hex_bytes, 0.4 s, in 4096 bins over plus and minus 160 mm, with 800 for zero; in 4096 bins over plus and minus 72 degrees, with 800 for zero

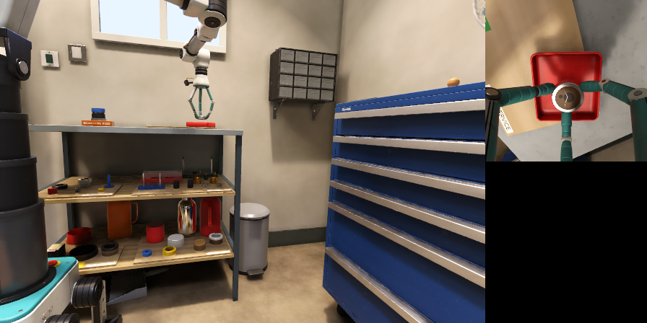R -212 -62 1258, 0 100 0, 71 0 71, 39, tips 0 -24 198, 24 14 199, -22 14 199. Base. Camera 849, 0 13 99, 100 -3 0

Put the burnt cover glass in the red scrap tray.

7FA8188CD800800800DBE80080080C80080080080F80D800800800800
